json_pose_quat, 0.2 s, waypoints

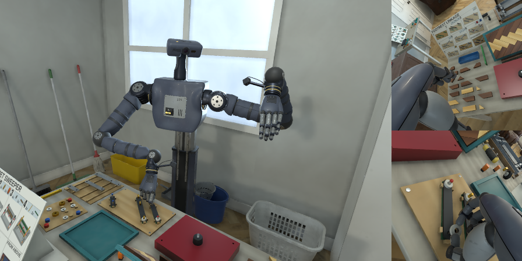R 385 -4 36, -1 0 -100, 98 22 -1, 7, tips 17 31 106, 18 62 107, 7 45 64, -10 42 58, -22 40 53. L 408 454 470, 0 0 -100, -100 0 0, 96, tips 15 12 123, 21 -106 124, 4 -106 125, -13 -107 122, -28 -104 102. Base. Camera 1260 415 718, -92 -24 -30, -27 96 6
{"right": {"position": [0.385, -0.004, 0.036], "rotation": [0.001, -0.626, -0.780, 0.004], "gripper": 0.007, "thumb": [0.017, 0.031, 0.106], "index": [0.018, 0.062, 0.107], "middle": [0.007, 0.045, 0.064], "ring": [-0.010, 0.042, 0.058], "little": [-0.022, 0.040, 0.053]}, "left": {"position": [0.408, 0.454, 0.470], "rotation": [0.000, 0.707, -0.707, 0.000], "gripper": 0.096, "thumb": [0.015, 0.012, 0.123], "index": [0.021, -0.106, 0.124], "middle": [0.004, -0.106, 0.125], "ring": [-0.013, -0.107, 0.122], "little": [-0.028, -0.104, 0.102]}, "base": [0.000, 0.000, 0.000]}

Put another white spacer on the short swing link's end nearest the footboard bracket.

{"right": {"position": [0.385, -0.004, 0.032], "gripper": 0.003, "thumb": [0.017, 0.033, 0.105], "index": [0.019, 0.058, 0.106], "little": [-0.021, 0.040, 0.053]}}
